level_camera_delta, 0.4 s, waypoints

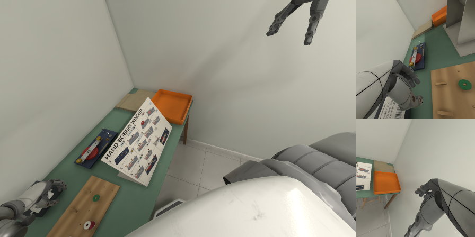R 374 120 478, 0 100 0, -45 0 90, 104, tips 9 -10 133, 25 112 135, 7 113 135, -11 113 131. L -539 634 91, 0 100 1, 18 1 -98, 30, tips 15 -27 134, 26 -74 135, 7 -74 135, -11 -43 71. Base. Camera 736, 0 76 66, 100 0 0

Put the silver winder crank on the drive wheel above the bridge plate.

R500500500 L496512397500498500499t500500500i499499500m500500500r500500500 B500500500
